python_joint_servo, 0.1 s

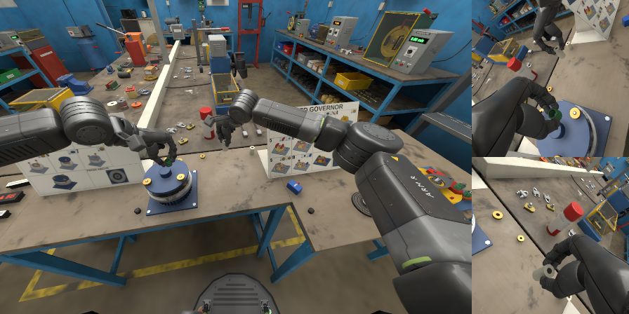R joints 86 14 -83 79 63 -64 38, 569 44 170, 0 0 -100, 86 50 0, 16, tips 15 31 124, 24 61 125, 6 62 126, -10 43 56, -22 42 51. L joints 114 68 -108 124 82 -56 30, 419 220 216, 0 0 -100, -86 50 0, 12, tips 15 -33 125, 24 -60 126, 7 -60 125, -10 -43 56, -22 -42 51. Torso joints 383. Base. Head 0 45. Camera 76 2 578, 70 0 -71, 0 -100 0
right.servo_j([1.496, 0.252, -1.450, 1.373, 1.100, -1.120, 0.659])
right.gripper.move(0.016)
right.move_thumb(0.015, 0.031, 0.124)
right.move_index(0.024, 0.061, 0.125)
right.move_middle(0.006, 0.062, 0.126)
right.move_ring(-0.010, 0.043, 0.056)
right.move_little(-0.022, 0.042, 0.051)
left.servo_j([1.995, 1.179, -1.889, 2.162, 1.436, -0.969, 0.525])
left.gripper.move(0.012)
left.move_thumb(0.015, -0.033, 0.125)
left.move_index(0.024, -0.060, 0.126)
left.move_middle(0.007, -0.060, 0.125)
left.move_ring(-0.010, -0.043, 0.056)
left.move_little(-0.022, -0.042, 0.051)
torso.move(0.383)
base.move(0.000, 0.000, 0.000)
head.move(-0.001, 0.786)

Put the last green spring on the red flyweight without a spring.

right.servo_j([1.497, 0.245, -1.451, 1.367, 1.100, -1.121, 0.659])
right.gripper.move(0.000)
right.move_thumb(0.016, 0.045, 0.120)
right.move_index(0.023, 0.054, 0.123)
right.move_middle(0.006, 0.054, 0.123)
right.move_ring(-0.010, 0.042, 0.056)
right.move_little(-0.021, 0.041, 0.052)
left.servo_j([1.993, 1.184, -1.890, 2.159, 1.438, -0.967, 0.518])
left.gripper.move(0.000)
left.move_thumb(0.017, -0.047, 0.120)
left.move_index(0.022, -0.050, 0.123)
left.move_middle(0.007, -0.055, 0.123)
left.move_ring(-0.011, -0.042, 0.056)
left.move_little(-0.021, -0.041, 0.051)
base.move(-0.019, -0.052, -0.062)
